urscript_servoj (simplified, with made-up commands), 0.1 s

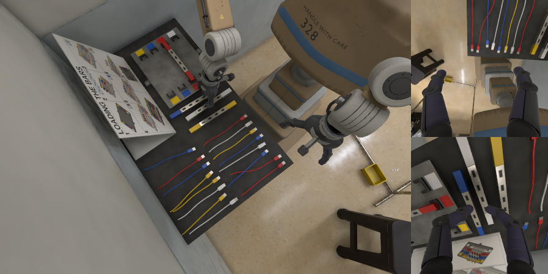R joints 111 13 -118 92 -67 12 104, 435 -174 74, 7 -4 -100, 45 89 0, 23, tips 0 -20 146, 0 20 147. L joints 139 16 -115 102 -71 41 -98, 373 168 249, 0 0 -100, 0 -100 0, 126, tips 0 75 146, 0 -74 147. Torso joints 436. Base. Camera 675 87 860, -17 -18 -97, -75 66 0
right: servoj([1.9324, 0.2338, -2.0651, 1.6118, -1.1676, 0.2123, 1.8204])
right: rq_move(208)
right: set_thumb([0.000, -0.020, 0.146])
right: set_index([0.000, 0.020, 0.147])
left: servoj([2.4284, 0.2877, -2.0157, 1.7792, -1.2316, 0.7215, -1.7035])
left: rq_move(0)
left: set_thumb([0.000, 0.075, 0.146])
left: set_index([0.000, -0.074, 0.147])
set_torso([0.436])
set_base([0.000, 0.000, 0.0000])

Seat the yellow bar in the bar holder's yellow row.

right: servoj([1.9139, 0.1119, -2.0708, 1.5073, -1.1275, 0.2388, 1.6289])
right: rq_move(209)
right: set_index([0.000, 0.019, 0.147])
left: servoj([2.4295, 0.2882, -2.0155, 1.7784, -1.2320, 0.7229, -1.7044])
set_base([0.000, 0.000, -0.0001])
